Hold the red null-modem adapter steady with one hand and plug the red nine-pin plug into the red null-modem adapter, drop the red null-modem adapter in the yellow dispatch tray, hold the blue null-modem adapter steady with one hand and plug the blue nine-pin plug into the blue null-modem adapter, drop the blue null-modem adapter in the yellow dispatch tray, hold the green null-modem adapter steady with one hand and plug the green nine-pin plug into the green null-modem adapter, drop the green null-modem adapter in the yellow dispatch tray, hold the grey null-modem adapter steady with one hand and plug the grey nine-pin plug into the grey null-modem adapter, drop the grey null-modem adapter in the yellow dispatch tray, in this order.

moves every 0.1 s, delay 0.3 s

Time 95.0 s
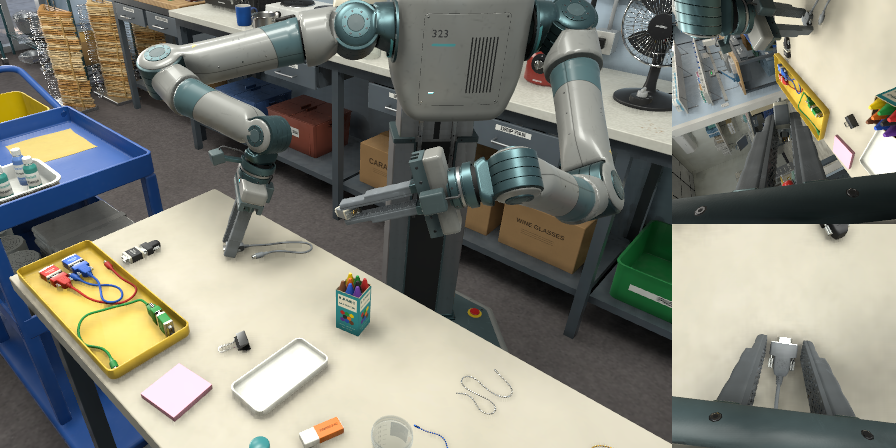C533 R442669488463593492479500598030e406593551 L502618441408534519531593483015e621630480

hold
R501487501501496499500 L501498501502500500500
R501475500502491499500 L501497501504499500500
R502466500503484498500 L500495502507498499500
R502463500504479497500 L500493502509496498500
R503464501504476497500 L499492503512495497500
R502464500504474497500 L499491503515494497500
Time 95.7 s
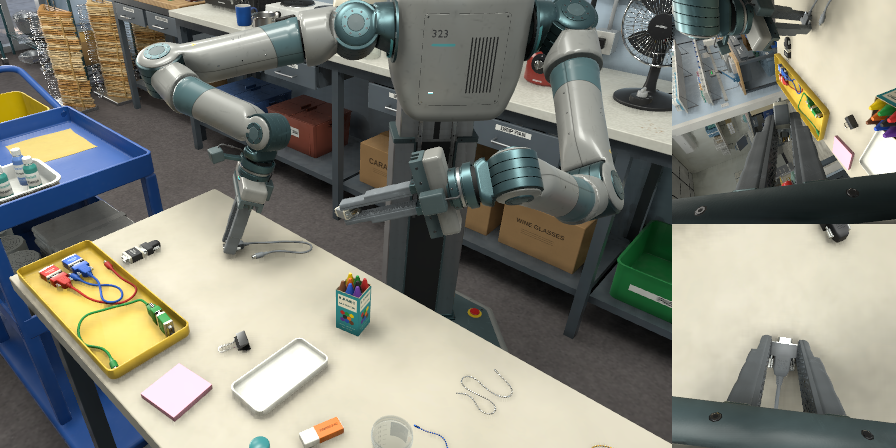C533 R442667488464593492476499597030e406592552 L502618441408534519532594484015e621630480

R503465500504474497500 L499490503517494497500
R503465500504473497500 L499489503518494497500
R503465500504473497500 L499489502519494496500
R503465500503473497500 L499489502519493496500
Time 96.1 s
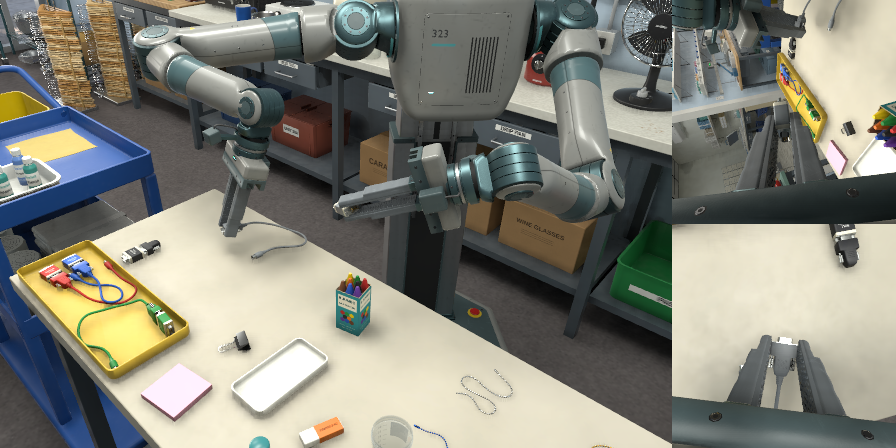C533 R443656488469594488454496589030e404583556 L502616441408534519534594497015e621629479

R503465500502473498500 L499490503519493496500
R503465500502473498500e500479520 L499490503518493496500e494496498
R503465500501473498500 L499489503518493496500
R503465500501473499500 L499489503518493496500
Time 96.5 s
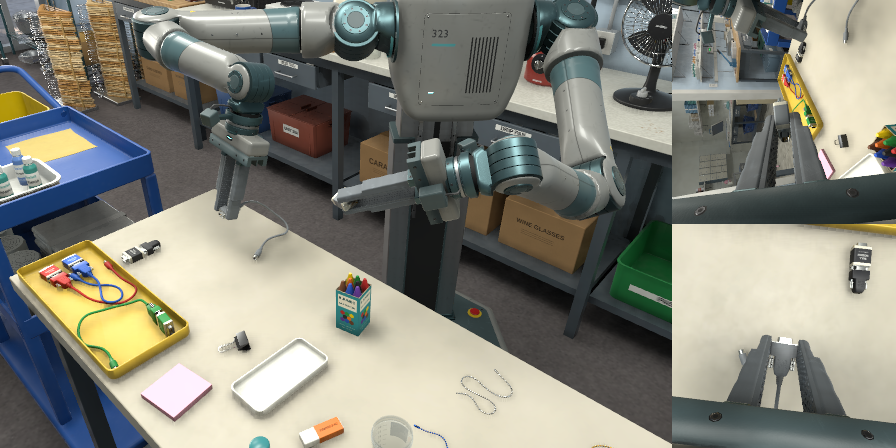C533 R443646487476596484431494572030e404574562 L501613441408534520538591518015e621627478

R503465500500473499500 L499489503519493496500
R503464500500472499500 L499489503519493496500
R503464500500472499500 L499489503519493496500
R503464500499472500500 L499489503518493496500
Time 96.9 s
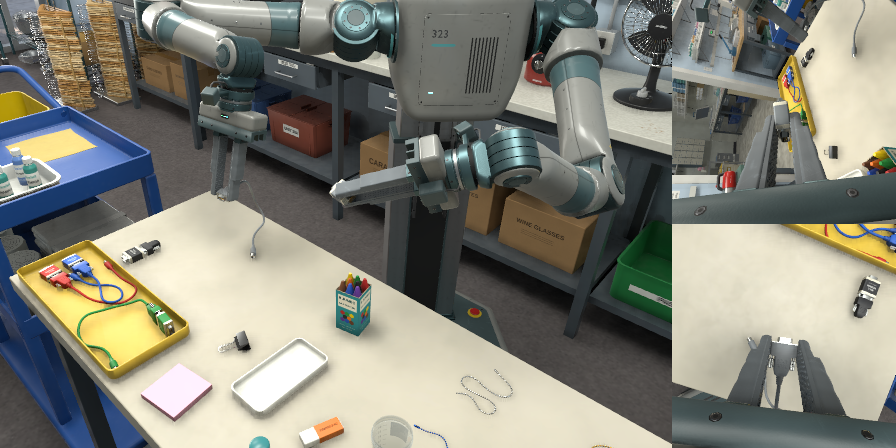C533 R444635487483597480413495549030e404567568 L500610442408534520539584538015e620626478

R503465500499473500500 L499490503518494496500
R503465499498473501500 L499490503518494496500
R504466499498473501500 L499490503519493496500
R504466498497473501500 L499489502519493496500
